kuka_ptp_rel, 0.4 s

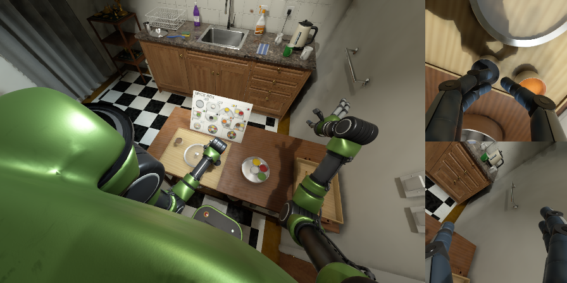R joints 0 23 115 16 -100 25, 718 -195 1251, 96 -3 -29, 24 -45 86, 126, tips 0 -75 146, 12 74 147, -12 74 147. L joints -7 -8 104 -18 -68 -146, 453 201 875, -9 -4 -99, 91 41 -10, 12, tips 0 15 145, 12 -14 147, -12 -14 147. Torso joints 738. Base. Camera 93 33 1729, 45 25 -86, 49 -87 0

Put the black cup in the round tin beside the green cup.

L: PTP_REL {A1 -0.05, A2 0.19, A3 -3.94, A4 -0.57, A5 3.53, A6 1.37}
L: GRIP(12.2)
